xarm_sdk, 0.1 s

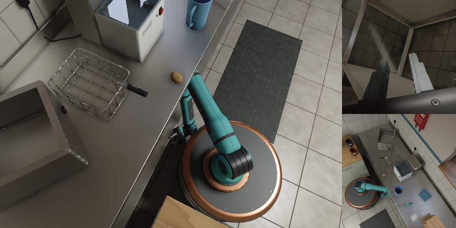R 273 -296 300, 80 31 52, 6 -89 45, 30. Camera 497 93 1744, -18 -36 -92, -94 33 6
arm.set_servo_cartesian([273.2, -295.8, 299.6, 41.0, -46.9, 151.3])
arm.set_gripper_position(235)

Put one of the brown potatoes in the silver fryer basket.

arm.set_servo_cartesian([279.6, -289.2, 301.9, 38.1, -49.3, 157.2])
